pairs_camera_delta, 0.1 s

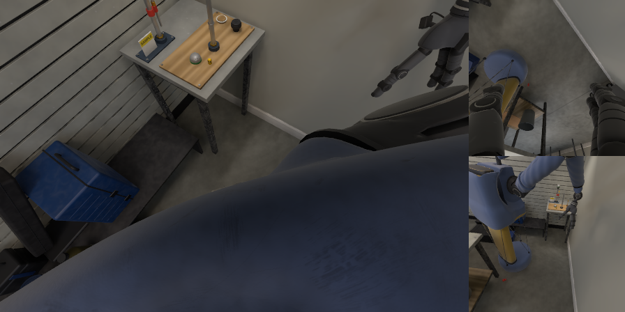R 511 -202 550, 4 61 79, 99 -13 5, 152, tips 0 -93 177, 15 91 178, -15 90 178. Base. Head -26 69. Camera 1427, -1 -36 -93

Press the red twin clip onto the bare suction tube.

position x=+0 y=+0 z=+0 rotation rx=+0.0 ry=+0.1 rz=-0.1 thumb thumb_x=+0 thumb_y=+0 thumb_z=+0 index index_x=+0 index_y=+0 index_z=-1 middle middle_x=+0 middle_y=+0 middle_z=-1 | base forward=+0 left=+0 turn_left=-7.1 | head pan=-0.1 tilt=-0.1
